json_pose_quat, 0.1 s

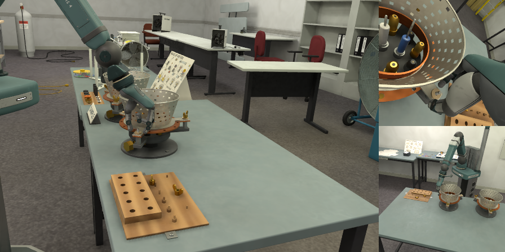R 514 222 108, -12 -8 -99, 89 44 -15, 17, tips 15 25 124, 15 70 125, 6 43 73. Base. Camera 1071 -599 459, -40 86 -32, 90 44 5
{"arm": {"position": [0.514, 0.222, 0.108], "rotation": [0.030, -0.525, -0.848, 0.068], "gripper": 0.017, "thumb": [0.015, 0.025, 0.124], "index": [0.015, 0.070, 0.125], "middle": [0.006, 0.043, 0.073]}, "base": [0.000, 0.000, 0.000]}

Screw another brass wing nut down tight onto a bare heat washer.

{"arm": {"position": [0.515, 0.221, 0.111], "thumb": [0.015, 0.024, 0.124], "index": [0.015, 0.069, 0.125], "middle": [0.006, 0.044, 0.074]}}
